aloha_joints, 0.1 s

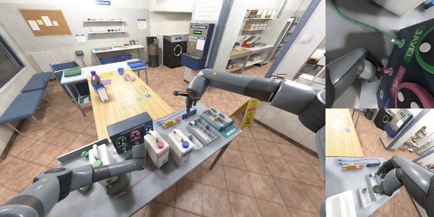R joints 88 57 -83 86 -114 67 -112, 656 -130 1268, 0 -1 -100, 97 -23 0, 34, tips 17 22 124, 26 72 124, 6 72 124, -13 40 67. L joints 32 39 -75 82 10 -58 -104, 591 208 939, 91 11 -39, 40 -16 90, 3, tips 18 -40 123, 25 -66 127, 6 -54 124, -13 -38 59. Torso joints 921. Base. Camera 136 4 1687, 77 3 -63, 4 -100 0
[0.551, 0.678, -1.314, 1.432, 0.180, -1.004, -1.810, 0.03, 0.018, -0.040, 0.123, 0.025, -0.066, 0.127, 0.006, -0.054, 0.124, -0.013, -0.038, 0.059, 1.539, 1.001, -1.441, 1.495, -1.988, 1.170, -1.962, 0.35, 0.017, 0.022, 0.124, 0.026, 0.072, 0.124, 0.006, 0.072, 0.124, -0.013, 0.040, 0.067, 0.921, 0.000, 0.000, 0.000]

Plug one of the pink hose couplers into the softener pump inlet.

[0.552, 0.679, -1.315, 1.430, 0.177, -1.002, -1.811, 0.00, 0.022, -0.052, 0.119, 0.024, -0.051, 0.123, 0.006, -0.054, 0.124, -0.013, -0.037, 0.060, 1.539, 1.001, -1.441, 1.495, -1.989, 1.170, -1.962, 0.35, 0.017, 0.021, 0.123, 0.026, 0.073, 0.124, 0.006, 0.072, 0.124, -0.013, 0.040, 0.066, 0.921, 0.000, 0.000, 0.000]
